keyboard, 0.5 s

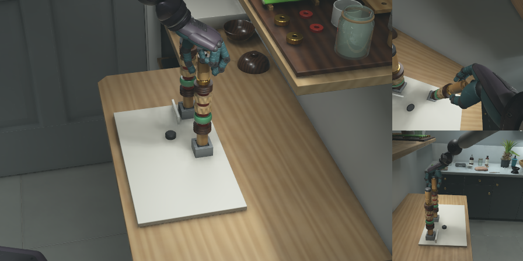R 23 802 1251, -1 100 -1, 100 1 5, 36, tips 15 22 124, 23 72 125, 6 73 125, -10 40 64, -22 40 57. Base. Camera 1061, 0 62 79, 100 -1 0

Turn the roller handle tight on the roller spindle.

> d1 r1 q49 ring 0 0 1 little 1 -1 2
